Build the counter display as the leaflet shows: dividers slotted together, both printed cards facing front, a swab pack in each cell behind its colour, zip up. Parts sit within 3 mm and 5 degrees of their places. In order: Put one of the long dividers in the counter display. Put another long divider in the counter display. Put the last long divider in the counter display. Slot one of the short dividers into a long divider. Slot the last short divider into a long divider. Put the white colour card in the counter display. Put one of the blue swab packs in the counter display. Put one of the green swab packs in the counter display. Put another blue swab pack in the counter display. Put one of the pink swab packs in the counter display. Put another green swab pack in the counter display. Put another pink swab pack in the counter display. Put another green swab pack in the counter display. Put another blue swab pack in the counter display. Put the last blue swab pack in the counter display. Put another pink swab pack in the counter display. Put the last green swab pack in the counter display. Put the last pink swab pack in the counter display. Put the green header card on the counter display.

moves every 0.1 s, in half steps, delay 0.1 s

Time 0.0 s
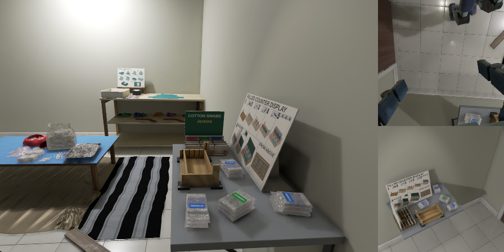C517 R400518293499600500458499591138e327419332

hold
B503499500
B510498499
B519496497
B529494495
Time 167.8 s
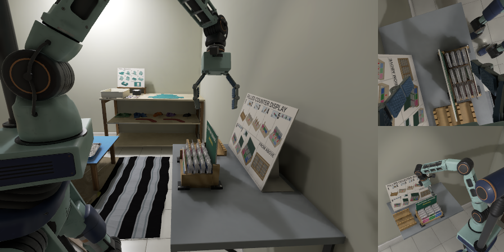C517 R523531416503595469400500491126e463430381

hold
hold
hold
hold
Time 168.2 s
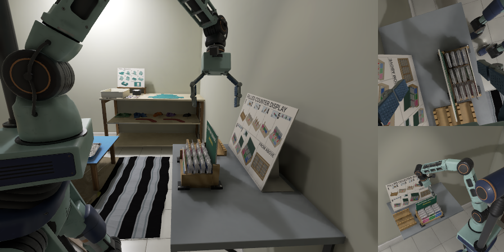C517 R523531416503595469400500491137e463430381

hold
hold
hold
hold
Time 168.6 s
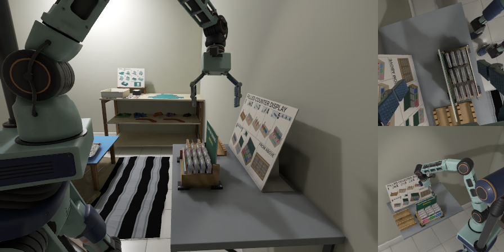C517 R523531416503595469400500491137e463430381

done
